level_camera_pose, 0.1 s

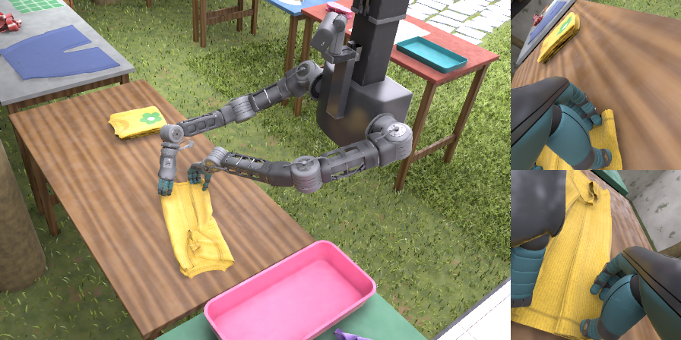R -266 1317 1462, -15 99 -1, 4 0 -100, 36, tips 15 21 124, 21 72 125, 4 72 125, -12 73 122. L -139 1317 1498, -11 99 -8, 57 0 -82, 35, tips 15 -21 124, 21 -71 125, 4 -72 125, -12 -73 121. Base. Camera 1335, 4 63 77, 100 -6 0
R434829615485599499504500400036t500500500i500500500m500500500r500500500 L465829625489599492557500418035t500500500i500500500m500500500r500500500 B500500500

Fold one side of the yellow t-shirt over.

R434830616486599499504500400026t500506500i500496500m500496500r500494500 L466830624489599492557499418026t500495500i500503501m500505500r500505500
